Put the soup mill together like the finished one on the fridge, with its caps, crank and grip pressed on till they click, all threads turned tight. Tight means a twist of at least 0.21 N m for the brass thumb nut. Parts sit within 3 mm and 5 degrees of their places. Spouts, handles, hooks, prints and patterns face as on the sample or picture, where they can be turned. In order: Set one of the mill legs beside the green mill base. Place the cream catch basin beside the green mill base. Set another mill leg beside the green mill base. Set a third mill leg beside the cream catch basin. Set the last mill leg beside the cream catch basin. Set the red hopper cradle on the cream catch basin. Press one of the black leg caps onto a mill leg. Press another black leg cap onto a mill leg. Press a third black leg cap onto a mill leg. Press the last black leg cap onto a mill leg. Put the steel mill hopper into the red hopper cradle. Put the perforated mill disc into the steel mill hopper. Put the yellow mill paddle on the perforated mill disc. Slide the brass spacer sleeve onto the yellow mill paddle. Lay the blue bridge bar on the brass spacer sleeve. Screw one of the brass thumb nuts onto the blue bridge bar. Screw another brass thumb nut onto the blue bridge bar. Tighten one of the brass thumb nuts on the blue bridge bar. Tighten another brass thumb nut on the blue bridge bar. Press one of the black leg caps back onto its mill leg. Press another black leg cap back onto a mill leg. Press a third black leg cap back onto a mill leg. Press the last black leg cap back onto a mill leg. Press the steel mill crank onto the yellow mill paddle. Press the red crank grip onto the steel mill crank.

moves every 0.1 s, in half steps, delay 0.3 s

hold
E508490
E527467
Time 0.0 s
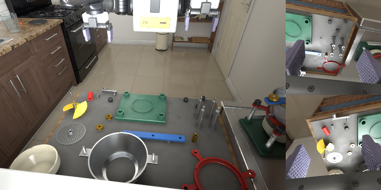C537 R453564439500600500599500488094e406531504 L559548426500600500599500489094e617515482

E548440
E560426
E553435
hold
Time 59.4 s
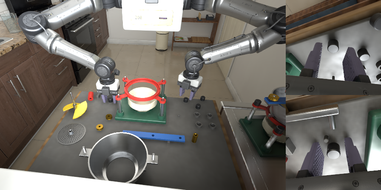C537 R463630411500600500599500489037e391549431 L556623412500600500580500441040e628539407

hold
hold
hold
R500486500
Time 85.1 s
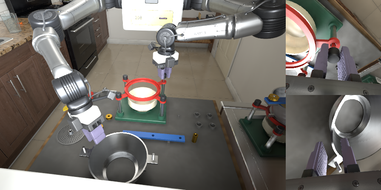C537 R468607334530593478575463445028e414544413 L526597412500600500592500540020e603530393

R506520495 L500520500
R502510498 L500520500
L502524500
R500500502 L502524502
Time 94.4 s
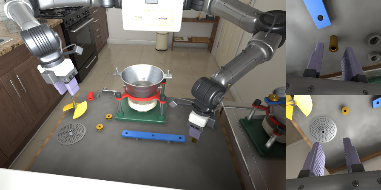C537 R437586364515599506595487472036e390527429 L552618351500600500560500580034e612541398

R493604495507486509500
R500598500505488508500
R500572502503490506500
R500544502502494504500
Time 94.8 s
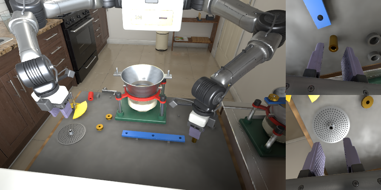C537 R431607359507599514598496482036e398536422 L552618351500600500560500580034e612540398

R500520500
hold
R500500500
hold
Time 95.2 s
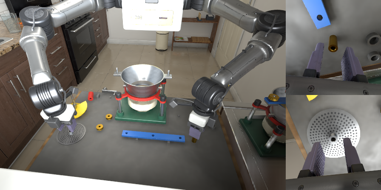C537 R431621359502598517599500488036e402543420 L552618351500600500560500580034e612540398

R500502500
R500514504
R501528506
R501530508
R501526506
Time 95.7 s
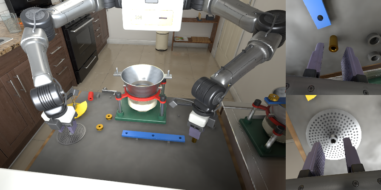C537 R431623359502599517599500488036e402543420 L552618351500600500560500580034e612540398

R500514502
hold
hold
R498500500500500500464
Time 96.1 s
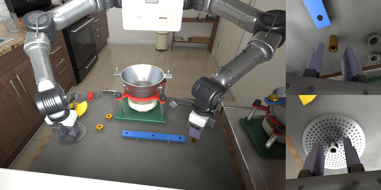C537 R432628360502598517599500488036e403546420 L552618351500600500560500580034e612540398

hold
R500500500
hold
hold
hold
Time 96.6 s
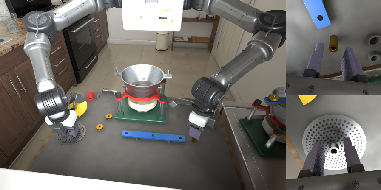C537 R431628360502599517599500488033e403546420 L552618351500600500560500580034e612540398

hold
hold
hold
hold
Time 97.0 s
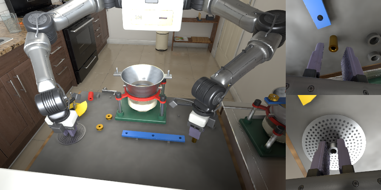C537 R432628360502599517599500488017e403546420 L552618351500600500560500580034e612540398

R500486500
R500466500
R498436498
R500410498
R500398500e477440509
R500394500e481438508
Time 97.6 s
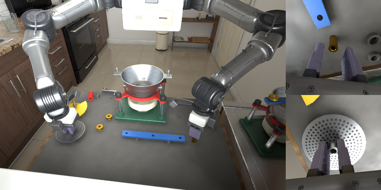C537 R431621360502599517599500488017e401542421 L552618352500600500560500580034e612540398

R504394504
R513396507
R528402515
R545410521
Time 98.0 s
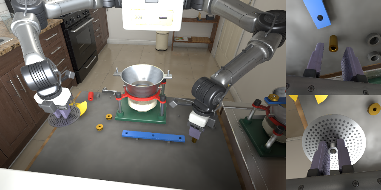C537 R432598361502599517599500488017e396529423 L552618351500600500560500580034e612540398

R562424531
R575440538e509464495
R585458543e517468490
R590470546
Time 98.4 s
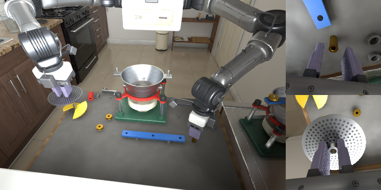C537 R441578365502599517599500488017e395520424 L552618351500600500560500580034e612540398

R592478548
R594480548
R592482548
R592482548
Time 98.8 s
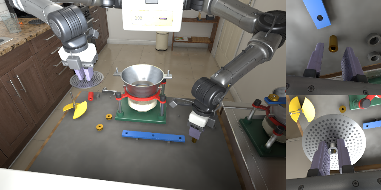C537 R460571375502599517599500488017e399515422 L552618352500600500560500580034e612541398

R592484548e551482470
R594490548e555482470
R592508546e557494469
R586528545
